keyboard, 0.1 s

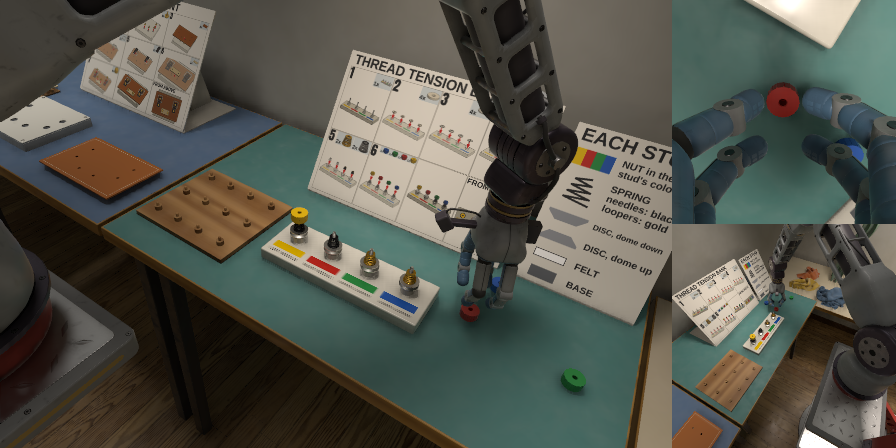R 249 510 503, -1 100 0, 6 0 100, 25, tips 18 -20 147, 18 20 147, -18 20 147, -18 -20 147. Base. Camera 575, 4 62 79, 100 -6 0

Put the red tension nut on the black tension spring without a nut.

-
